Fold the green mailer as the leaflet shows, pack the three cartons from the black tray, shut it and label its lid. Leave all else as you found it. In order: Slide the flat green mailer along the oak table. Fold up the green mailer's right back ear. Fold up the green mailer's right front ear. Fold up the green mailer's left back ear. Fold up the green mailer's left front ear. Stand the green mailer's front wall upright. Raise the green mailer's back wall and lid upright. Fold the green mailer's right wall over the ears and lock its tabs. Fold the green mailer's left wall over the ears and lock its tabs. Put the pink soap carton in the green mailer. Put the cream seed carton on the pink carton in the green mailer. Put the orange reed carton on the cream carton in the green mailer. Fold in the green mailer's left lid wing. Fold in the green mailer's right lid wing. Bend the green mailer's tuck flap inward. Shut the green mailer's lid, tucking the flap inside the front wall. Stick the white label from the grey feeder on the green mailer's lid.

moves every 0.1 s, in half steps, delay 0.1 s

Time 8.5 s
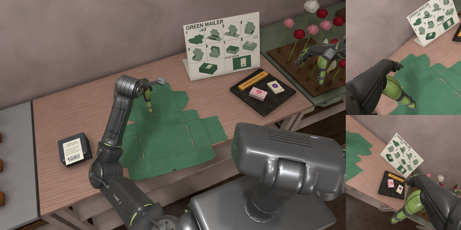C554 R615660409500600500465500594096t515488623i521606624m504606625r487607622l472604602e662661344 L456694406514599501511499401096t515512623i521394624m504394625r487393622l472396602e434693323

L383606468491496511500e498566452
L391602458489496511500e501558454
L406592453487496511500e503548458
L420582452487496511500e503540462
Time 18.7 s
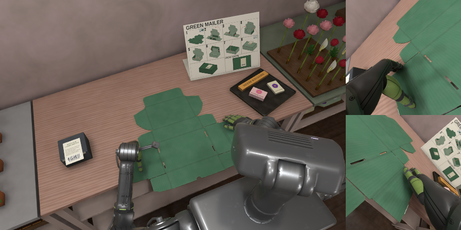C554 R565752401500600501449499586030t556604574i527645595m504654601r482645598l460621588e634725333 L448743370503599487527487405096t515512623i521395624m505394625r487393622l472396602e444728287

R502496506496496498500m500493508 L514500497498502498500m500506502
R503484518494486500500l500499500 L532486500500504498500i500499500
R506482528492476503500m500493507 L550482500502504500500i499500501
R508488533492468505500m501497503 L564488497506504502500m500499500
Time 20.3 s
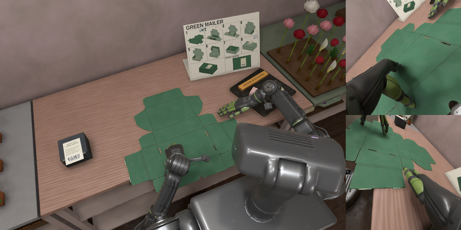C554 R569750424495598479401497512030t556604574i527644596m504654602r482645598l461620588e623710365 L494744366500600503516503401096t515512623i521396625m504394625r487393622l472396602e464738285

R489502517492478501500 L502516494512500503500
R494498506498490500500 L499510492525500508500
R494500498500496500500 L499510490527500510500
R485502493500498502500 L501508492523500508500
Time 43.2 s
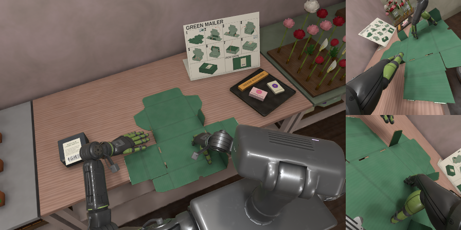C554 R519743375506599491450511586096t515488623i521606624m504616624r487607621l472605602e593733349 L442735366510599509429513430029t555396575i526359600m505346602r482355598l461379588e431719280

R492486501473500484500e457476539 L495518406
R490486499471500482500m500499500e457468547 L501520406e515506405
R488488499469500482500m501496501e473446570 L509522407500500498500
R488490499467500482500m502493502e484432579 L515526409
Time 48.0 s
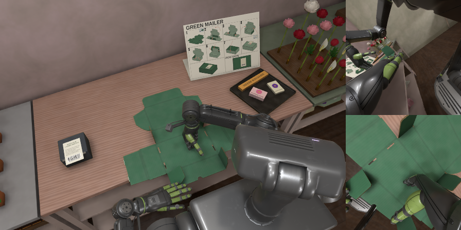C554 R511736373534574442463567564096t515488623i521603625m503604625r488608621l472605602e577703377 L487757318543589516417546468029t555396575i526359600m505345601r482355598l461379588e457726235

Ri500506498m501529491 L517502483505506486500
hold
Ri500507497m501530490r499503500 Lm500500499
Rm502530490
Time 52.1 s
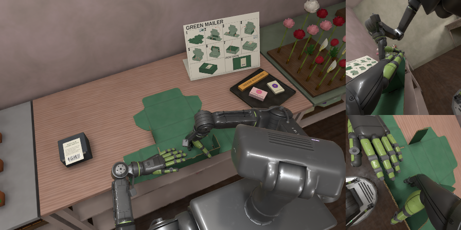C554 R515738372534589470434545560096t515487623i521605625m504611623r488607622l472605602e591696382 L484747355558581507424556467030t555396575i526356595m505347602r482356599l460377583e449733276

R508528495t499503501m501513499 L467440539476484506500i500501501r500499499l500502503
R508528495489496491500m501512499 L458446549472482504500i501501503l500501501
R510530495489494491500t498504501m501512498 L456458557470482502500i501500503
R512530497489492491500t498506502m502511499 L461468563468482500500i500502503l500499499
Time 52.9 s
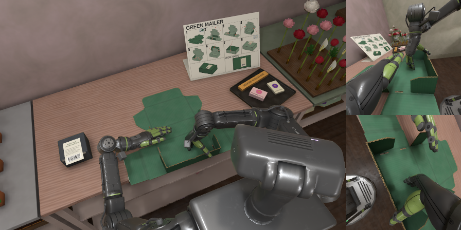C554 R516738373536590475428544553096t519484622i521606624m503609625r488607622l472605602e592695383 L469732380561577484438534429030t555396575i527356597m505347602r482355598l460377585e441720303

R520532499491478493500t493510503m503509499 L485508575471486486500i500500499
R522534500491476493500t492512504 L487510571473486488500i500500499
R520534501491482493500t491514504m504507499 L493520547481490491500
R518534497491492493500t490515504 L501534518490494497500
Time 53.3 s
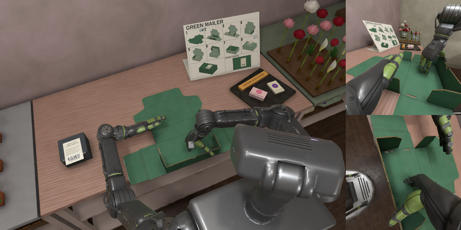C554 R517738374539590480421543544096t517485622i521606624m504610625r488607622l472605602e593695383 L467734393570567475448525418029t555396575i527357597m505347602r482355598l460377585e444712317

Rm503506500 L506542500
Rt493511502 L505540492
Rm502504501 L507522483504502502500
L510498471508506503500
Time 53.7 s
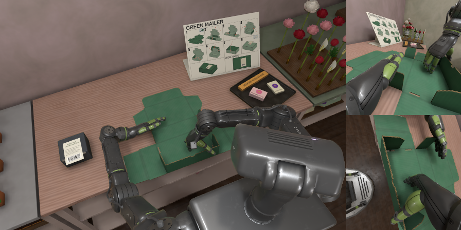C554 R517738374538590481421543544096t515488623i521606624m504610624r488607622l472605602e594695383 L468741392570566475449523418029t555396575i527357597m505347602r482355598l460377585e445715316

Rt494510502m503503502 L513488461510512503500
Rm503502502 L513490455512516505500
L515496453514518505500r501500499
Rt495510502m502502502 L516500451515520507500r501500500
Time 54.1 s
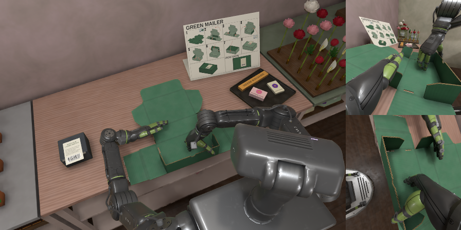C554 R517738374537591481421542544096t514488623i521606624m504609624r488607622l472605602e594695383 L470738385566571476441529425030t555396575i527357597m505347602r482354596l460377585e444719309

Rt495511502m502501502 L518508451517518507500r501502502
L518514449520516505500r501501502
Rt495511502m502500502 L522522450524514502500r500502503
Rt495511502 L527528454526508500500r500502502l500501502
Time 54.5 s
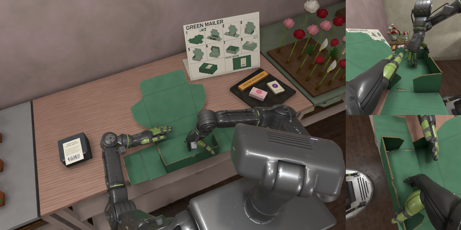C554 R517738374537591481421542544096t514489623i521606624m504609625r488607622l472605602e594695383 L472738376560578482431538438030t555396575i527357597m505347602r483354596l460375582e444723300

R514530497m502499503 L520524466516504499500r500501501
Rt496511503 L509518483r500501500l500503504
Rm503498503 Lr500499499l500505506
Rm503497502 Ll500505506
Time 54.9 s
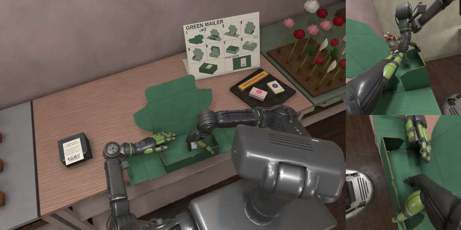C554 R517738373537591481420542544096t515489623i521606624m504610625r488607622l472605602e594695383 L475740371559580491430546446030t555396575i527357597m505347602r483356598l460374582e445726295

Rt496513503m503496502 Ll499505505
Ll499504505
Rt496514503m503495503 L504514496494500496500
R512532495489502489500t496514503m503494503 L511520489497498490500l499504505
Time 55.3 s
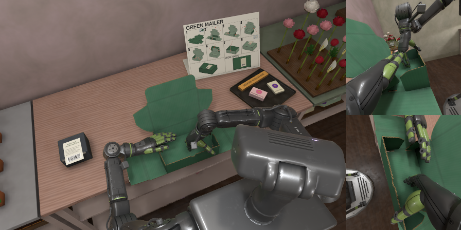C554 R517738374537591481421542544096t515488623i521606624m504610625r488607622l472605602e594695383 L475740371560580492430547446030t555396575i527357597m505347602r483355597l461376584e445727294

R512532493489506489500 L519528483499496486500l499504505
Rm502493503 L520532478497498488500
Rt498512503m502492503 L516532479493498492500l497504504
L507530487496498496500
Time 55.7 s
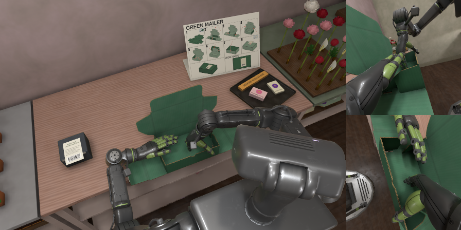C554 R517738373536591480422541547096t513490623i521606624m504610625r488607622l472605602e594695382 L479742367565576498434554448030t555396575i527357597m505347602r483355597l463376584e448730288

Rt499512503m502491503 L502530496500500500500
Rm502490503 L500530502504502504500l497505505
Rt499514503m502489503 L500530506509500507500l497505505
L500530506509500507500
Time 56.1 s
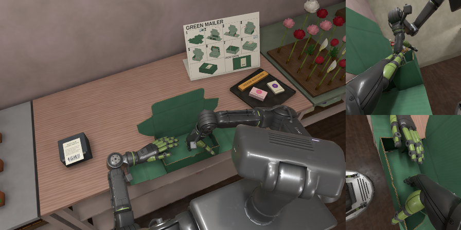C554 R517738373536591479422542546096t514489623i521606624m505608625r488607622l472605602e594695382 L478745368561579509431557455030t555396575i527357597m505347602r483355597l460377585e449731286

Rt499514503m501489503 L500528506506500506500l498505505
Rt499512503 L500524504500500502500
Rt500511503 Lt501500499
Rm500496502
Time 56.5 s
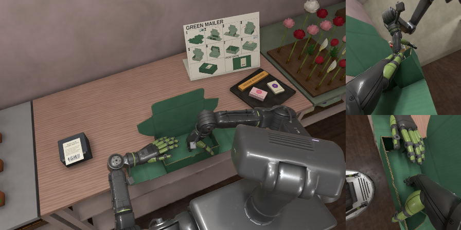C554 R517739373537590479422543546096t515489623i521606624m505601626r488607622l472605602e594695382 L477746369558580513430558459029t555396574i527357597m505347602r483355597l459379586e449732285

Rm500499502 Ll500504504
R510526499493500490500m500501501 Lt501501501
Rt499512502m500503501
Rt498511503m500504501 Ll500503504
Rm499505501
Rt498507501i501499500m499507500 Ll500503504
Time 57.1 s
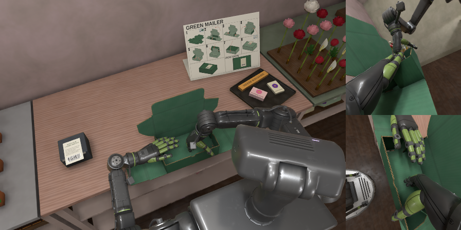C554 R517739373537590478422543546096t515492624i521607624m505600626r488607622l472605602e594695382 L477746369558580513430558458029t555396574i527357597m505347602r483355597l460378586e449732285

Rt498507502i501498501m499508500 Lt501501501l500502503
Rm499509500
Rt498505501m499510499 Ll500503503
Rt498505501m498512499 Lt501501501l500503504
Rm498513499
Rt498504501m498514499 Ll499503504
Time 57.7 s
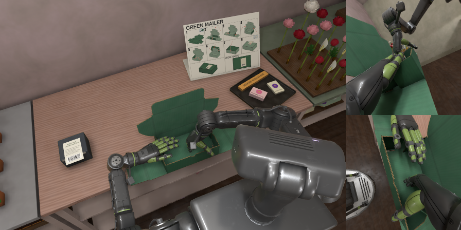C554 R517739372538590478422543546096t515492624i521606624m505600626r488607622l472605602e594696382 L477746369558580513430558458030t555396575i527357597m505347602r483355597l460375582e449732285

Rm498515499 Ll499504505
R508526501t499503501m498516498
Rm498518498 Lt501500500l499505505
Rt499504500m498519497
Ri501498501m497520497
R512502503496504494500t499503500m497521496 L502520500492502499500t501501500l500505505
R518460505498512500500m497523496 Ll500505505
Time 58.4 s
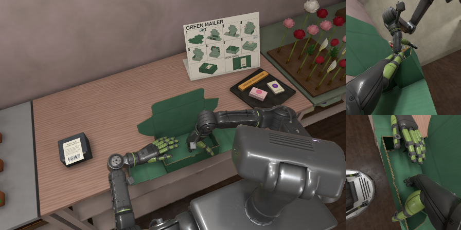C554 R518739372538590478422543546095t515493624i521605624m505601626r488607622l472605602e594695382 L477746369559580513430558458030t557396574i527357597m505347602r483355597l460377585e449732286

R527426514505514508500t500496500i499500500m497519496 Lt500500501
R544416519511510517500t501495499i499501499m501495501 Ll499503504
R562428524514506521500t501495499m502486503
R578446528516500523500m502486503 L504518496
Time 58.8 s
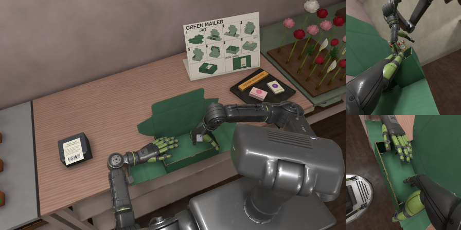C554 R527723376525595482422531555096t515489623i521603625m503614624r488607622l472605602e608689383 L477746370558580513429558459030t557396574i527357597m505347602r483355597l461378585e449732286

R590468529514494523500m501492501 Lt499501502l498504504
R598490529511492519500
R600504527509490515500e639468424
R600510527509490513500e632456410 Lt499500501
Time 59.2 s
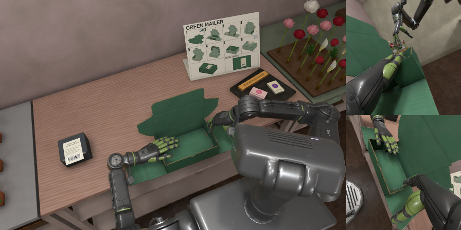C554 R545719382512599492417514554096t515488623i521601626m504607625r488607622l472605602e638684370 L478746370558580513429558459030t556396574i527357597m505347602r483355597l460378586e449732286

R602512527509490513500e619442399 Lt499500501
R602512527507488514500
R578508522507492510500
R537504513 Ll499502503
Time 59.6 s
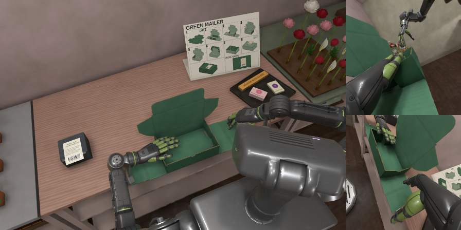C554 R567722388502600498412502547096t515488623i521601626m504606625r488607622l472605602e659671349 L478746370558580513430558459029t555396575i527357597m505347602r483355597l460378586e449732286

hold
R496500502500500500500
hold
Lt500500501
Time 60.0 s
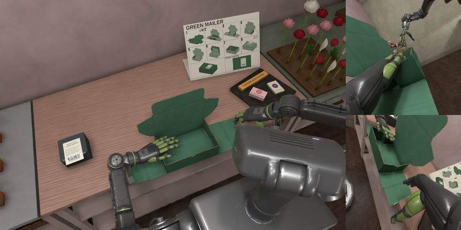C554 R569722389500600500411500546096t515488623i521601626m504606625r488607622l472605602e660670348 L478746370558580513429558459029t555396575i527357597m505347602r483355597l460376584e449732286

Lt501500500
hold
Lt501501500
Re500510498
Re498520498 Lt499500501
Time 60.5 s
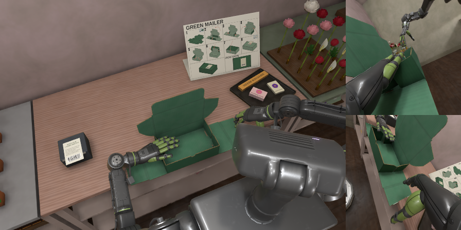C554 R569722389501600500411501547096t515488623i521601626m504606625r488607622l472605602e660671348 L478746370558580513429558459030t556396574i527357597m505347602r483355597l460376584e449732286

Re496526498 Ll500505505
R496500500500498500500
R496500500e498526496 Ll500504504
Re494538496 Lt500500501
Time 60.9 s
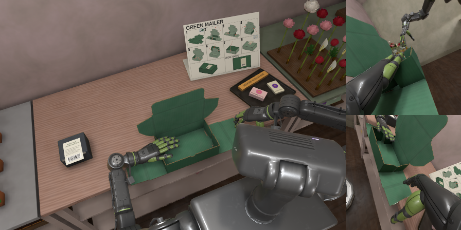C554 R569722389500600500411500546096t515488623i521601626m504606625r488607622l472605602e659676347 L478746370558580513429558459030t556396574i527357597m505347602r483355597l460378586e449732286

Re492546495
R496498500e488552495 Lt500501501
Re483562493 Lt500501501l499503503
Re477570492 Lt499500501
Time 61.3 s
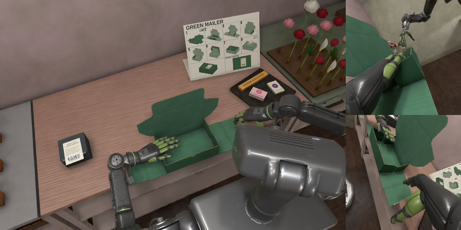C554 R569722389500600500411500546096t515488623i521601626m504606625r488607622l472605602e657687346 L478746370558580513430558459030t556396574i527357597m505347602r483355597l460378586e449732286

R496500500e469576492
Re461580493 Lt499500501
Re453582493 Lt499500501l499502502
Re445580492 Lt500501501
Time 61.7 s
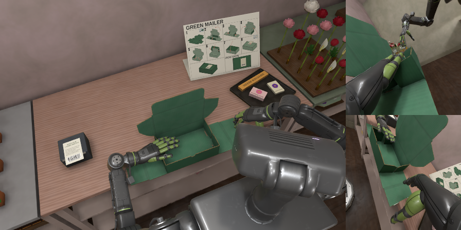C554 R569722389500600500411500546096t515488623i521601626m504606625r488607622l472605602e649705344 L478746369558580512429558459029t556396574i527357597m505347602r483355597l460378586e449732286

R496500500e439574494 Lt500501501l499502503
Re435568495 Ll499502503
R496498500500498498500e430564497 Lt500501501
Re424558498 Lt499500501
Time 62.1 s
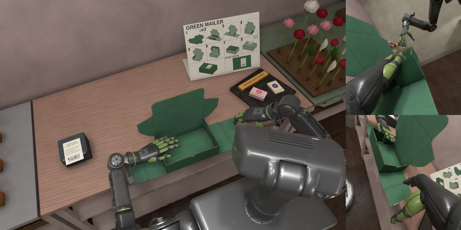C554 R569722389500600500411500547096t515488623i521601626m504606625r488607622l472605602e635720342 L478746370558580512429558459029t555396574i527357597m505347602r483355597l460376584e449732286

Re432548497
Lt499500501l499504505
Lt500501501
Lt501501501
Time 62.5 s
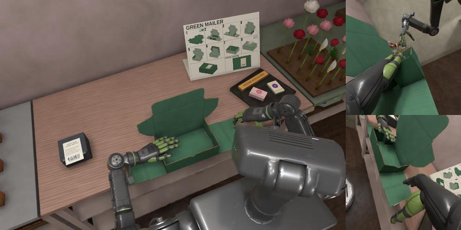C554 R569722389501600500411501546096t515488623i521601626m504606625r488607622l472605602e626726342 L478746370558580513429558459029t554396574i527357597m505347602r483355597l460376583e449732286

Ll499504504
Lt499500501l499505505
Lt500500501l499504504
Ll499505505
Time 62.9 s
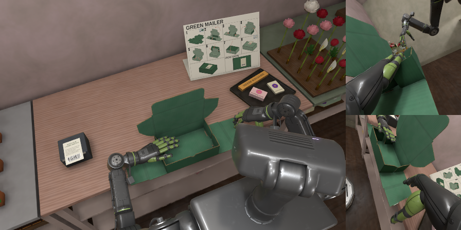C554 R569722389501600500411501546096t515488623i521601626m504606625r488607622l472605602e626726342 L478746370558580513429558459029t554396575i527357597m505347602r483355597l460377585e449732286

Rt509504502i501506498m500501500 Lt501501501l499504504
Rt538529501i502517493m500509499r499504498l499501500 Lt501501501
Rt558559486i504532482m500524495r498512495l497504497 Ll499504504
Rt549584466i505535475m500534487r496527486l493509493 Lt500501501
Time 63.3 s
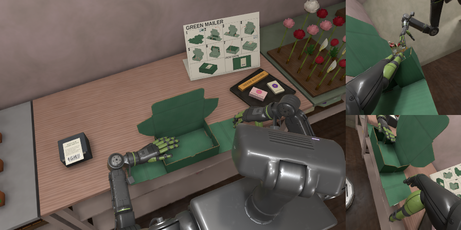C554 R569722389501600500411501546095t539501625i522612622m504612625r487609621l472605602e626726342 L478746370558580513429558459030t556396574i527357597m505347602r483355597l460379586e449732286

Rt509589452i504525479m500535480r496530481l490517485
Rt483564462r497520485l491516485
Rt479532481m501511490r499510491l494513487
Rt489510494m501504495r499506494l497505494 Lt500500501l500503504
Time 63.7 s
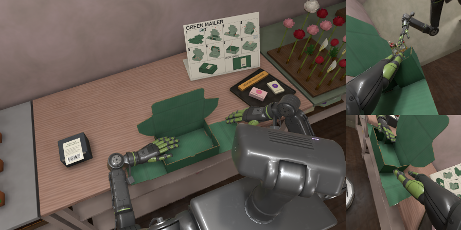C554 R569722389501600500411501546030t561601576i526640602m504651605r483640602l462620589e626726342 L478746370558580513429558459029t554396574i527357597m505347602r483355597l460379587e449732286

R498500500t494503499 Lt501501501
R513524483503498508500l499502497e506520449 Ll499503503
R531556462505492520500e517538376 Lt501501500l499502502
R544576447510490525500e516536334
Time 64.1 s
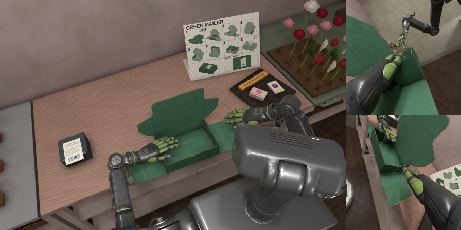C554 R571726386496600501411496545028t556604575i526640601m505653602r482645598l461621588e628730330 L478746370558580513429558459030t555396574i527357597m505347602r483355597l461378586e449732286

R550580444512492525500e503522329 Ll498502503
R550580446510492523500e490506342 Lt503501501
R548580448510492523500e482492363 Ll498503504
R545582453510492523500e476488387 Ll499503503
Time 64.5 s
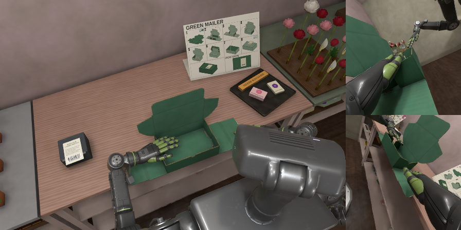C554 R581743374477597509411475538028t555604575i526640601m505653602r482645598l461621588e626732295 L478746369558580513429558459030t557397574i527357597m505347602r483355597l460376584e449732286

R541584457510492521500e474490418 Lt498500501l499504504
R525586480509494517500 Ll500504505
R507590508507498516500e492504495 Lt497500501l500505505
R488574529505500512500e501506520 Lt498500500l500504504
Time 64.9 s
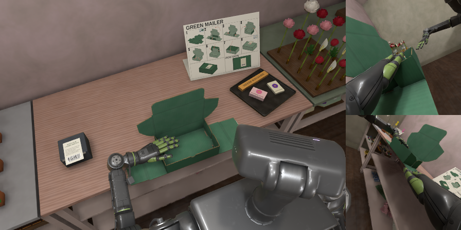C554 R588761368461591515415458531028t555604575i526640601m505653602r482645598l461621588e622732284 L478746369558580514429558459030t556397575i527357597m505347602r483355597l460376584e449732286

R477550542 Lt498500500
R469522546 Lt501501501
R467500545500500500500 Lt502501501l499503503
R476476532
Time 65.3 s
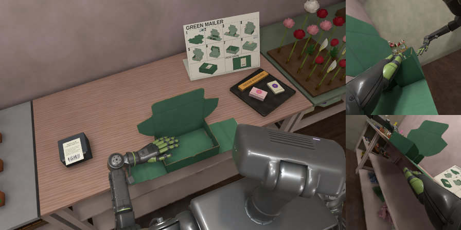C554 R582770377457589516417454531028t555604575i526640601m505653602r482645598l461621587e620735293 L478746370558580512430558459029t554396574i527357597m505347602r483355597l460378585e449732286

R489456515i500503496 Lt501501501
R496442504500498496500 Lt499501501
R496434502497496492500m499500500 Lt499500501
R492428503495494488500 Lt499500501
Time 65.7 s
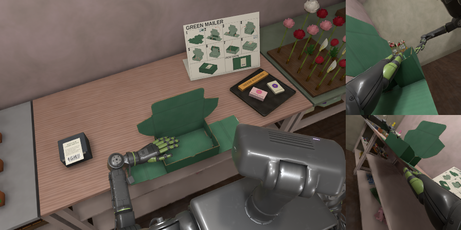C554 R581761379458590515416456530028t555604575i526640601m505653603r482645598l461621587e624734295 L478746369558580512430558459029t553396574i527357597m505347602r483355597l460378585e449732286

R488422505495490484500
R480420503495486482500 Lt498500501
R472420500495484480500m500502498e533488570 Ll500503504
R466428501494482478500
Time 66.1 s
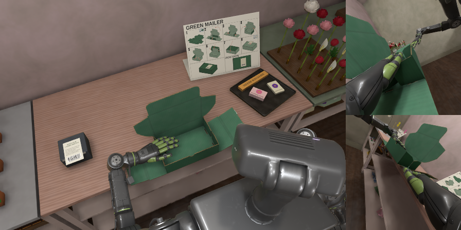C554 R578744379469595509409468524027t555604575i526640601m503651604r482645598l461622587e632731307 L477746370559580513430558459029t553395574i527357597m505347602r483355597l459377585e449732286

R460432503494480478500i501503496 Lt498500502
R455440509497476480500m501503497
R451452516499470482500 Ll500504505
R453464521499468488500m501504496
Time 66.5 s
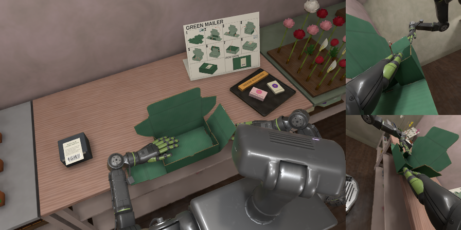C554 R570731380484599502402484509027t555604575i526640601m504652604r482645598l461622587e636725331 L478746369558580513430558459029t552395575i527357597m505347602r483355597l460377584e449732286

R454474525497468492500m501503496 Lt499501500
R453478521498470498500m502506493 Lt500501500
R451476516500472502500m502507492 Lt499500500l500505506
R449476512500476504500m500507491 Lt499499500
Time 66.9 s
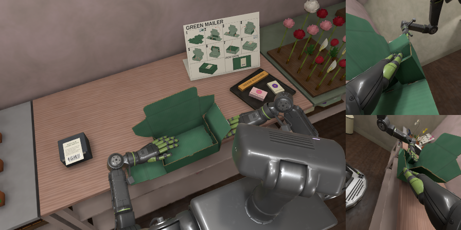C554 R562725384490599498402490486026t555604575i526640601m507649607r482645598l460622587e630720348 L477746370558580514430558459029t551396575i527357597m505347602r483355597l460376584e449732286

R445476510498478504500m497509488e470480552 Lt499499500
R456484507498484502500m497507491e485480537 Lt497499500l500505506
R476496504m496507491 Lt498500501l500505505
Rm495506491 Ll500502501
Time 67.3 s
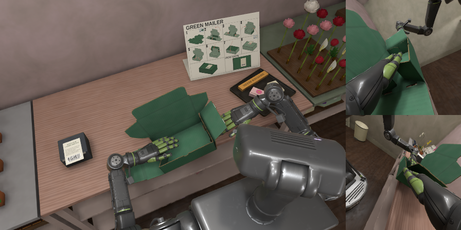C554 R555719386486599496405486472028t555604575i526640601m509652604r482645598l460622587e626717356 L477746369559580513430558458027t552394572i527357597m505347602r483355597l460380589e449731286

Lt497501503l500500499
Rm497501499l500501499 Lt496501504l500498498
Rt506497501i500501499m497500499 Ll501500500
Rt521476514i499491508m497495504r501486512l499500500 Ll501499499
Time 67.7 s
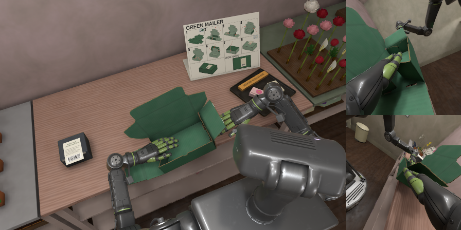C554 R554719386485599496405485472027t555604575i526640601m508652604r482645598l460622587e626717356 L477746369559580512430558458028t552394573i527357597m505347602r483355597l460381589e449731286

Rt519446533i498480517m498482513r503443523l503472517 Lt497501504l500499499
Rt493420545i498469520m498468515r506405498l513432511 Ll499497498
Rt448409536m499467511r507413457l518421479 Ll499498498
Rt443433519i499486507m500481504l513446460 Lt500502503l500498498
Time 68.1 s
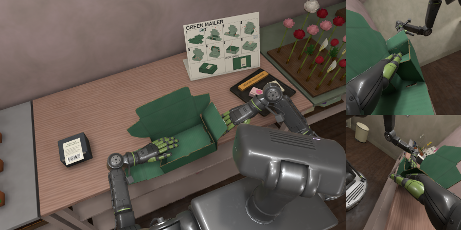C554 R553720386487599496405486472060t570542614i524613621m507622624r486567613l470575604e626717356 L477746369559580512430558458028t550394575i527357597m505347602r483355597l460379587e449731286

Rt461462502i500497501m500488500l508482463 Lt501502502l500498497
Rt486484497m500494499r500499492l504499484 Ll500499498
Rt493494498m500496499r500501495l502500495 Lt502502502l499499498
Rl501500498 Ll499500500
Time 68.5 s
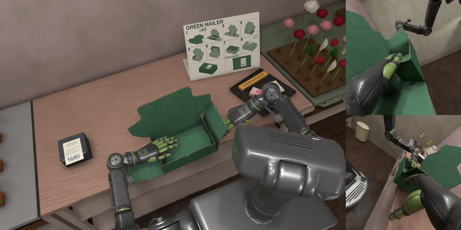C554 R554720386488599496405487472096t519488623i524605624m506603625r490540569l479539561e626717356 L477746369559580512430557458028t550395575i527357597m505347602r483355597l460377584e449731286

Rr500500498
Rm500502500r500500499
Rt499500500m500503500 Lt500501502l500501501
Rm500504500
R512514497500506502500 L506522498t500501501
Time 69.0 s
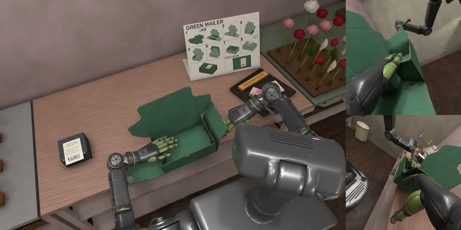C554 R554720386487599496405487473096t515488623i524606624m506604626r490540566l479539560e626717356 L477746369558580512430557458028t551395575i527357597m505347602r483355597l460377585e449731286

R546542493499518508500m499503499 L508522501
R573556487499526512500m500503499 L512520503l500501501
R583548484499530512500e564518385 L514520503t501501501
R581532484499532512500e546516386 L514518503
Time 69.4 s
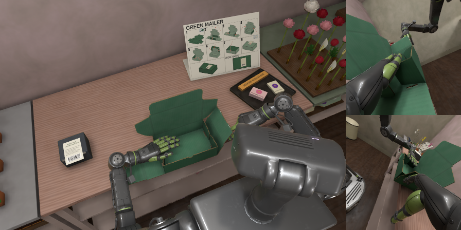C554 R567730383480598498403479490096t515488623i524606624m506607625r490540566l479539560e638720337 L479746370558581512429557458028t550395575i527357597m505347602r483355597l460378585e450732286

R577520484499534510500e532512389 L510518503l500501501
R575512484501534510500m500499500 L506518502
R577510484501536510500 Ll500501502
R563510489500528506500 L502516500
